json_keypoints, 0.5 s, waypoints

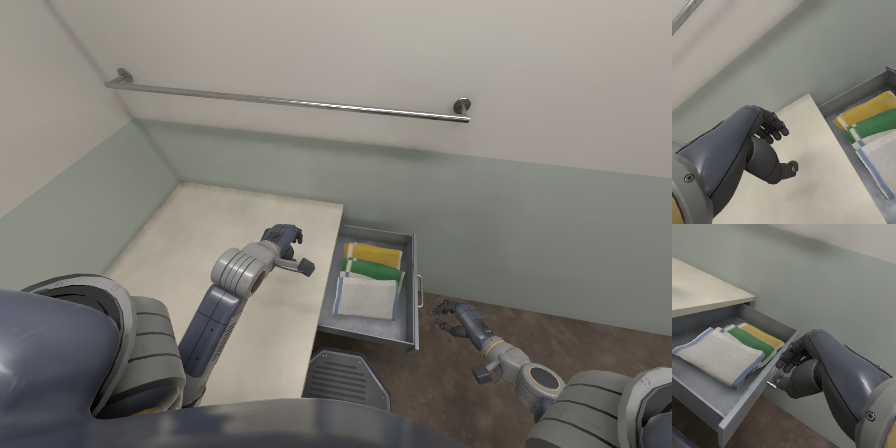R 301 -258 850, 22 42 -88, 94 16 31, 9, tips 15 35 124, 21 58 126, 4 59 126, -13 59 122, -28 62 109. L 378 163 992, 18 -8 -98, -98 -3 -17, 43, tips 14 -18 124, 21 -76 125, 4 -77 125, -13 -76 122, -28 -79 109. Base. Head 9 54. Camera 103 10 1526, 58 9 -81, 15 -99 0
{"right": {"points": [274.6, -308.9, 954.9, 287.9, -260.3, 845.1, 314.7, -255.8, 854.0], "thumb": [14.6, 35.1, 124.2], "index": [20.9, 58.5, 125.7], "middle": [4.2, 58.8, 125.5], "ring": [-12.6, 59.5, 121.5], "little": [-28.0, 61.5, 109.2]}, "left": {"points": [356.9, 173.0, 1109.5, 347.0, 161.9, 986.3, 409.3, 164.1, 997.3], "thumb": [14.5, -17.8, 124.1], "index": [21.2, -75.7, 125.3], "middle": [3.6, -76.5, 125.5], "ring": [-12.7, -76.5, 121.7], "little": [-27.9, -78.8, 109.4]}, "base": [0.0, 0.0, 0.000], "head": [0.149, 0.949]}

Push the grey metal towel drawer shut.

{"right": {"points": [278.6, -330.5, 891.5, 294.8, -269.8, 788.8, 313.0, -265.8, 796.0], "thumb": [15.3, 39.8, 122.9], "index": [20.9, 54.3, 124.8], "middle": [4.2, 56.0, 125.0], "ring": [-12.6, 55.3, 121.6], "little": [-27.0, 58.0, 109.3]}, "left": {"points": [356.9, 172.9, 1109.4, 346.9, 161.9, 986.2, 409.5, 164.1, 997.3], "thumb": [14.7, -18.3, 124.2], "index": [21.2, -75.8, 125.3], "middle": [3.6, -75.7, 125.4], "ring": [-12.7, -76.2, 121.7], "little": [-27.8, -79.0, 109.4]}}
